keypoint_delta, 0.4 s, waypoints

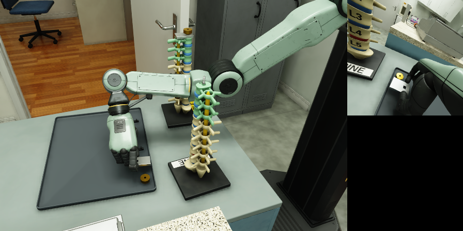R -117 649 609, 14 99 -3, 7 -4 -100, 15, tips 23 32 129, 23 79 131, 8 53 76, -13 51 68. Base. Camera 686, 0 60 80, 100 0 0

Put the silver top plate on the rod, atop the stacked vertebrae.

R500485500501500485499501515t501522490i504478489m500500500r500500500 B500500500
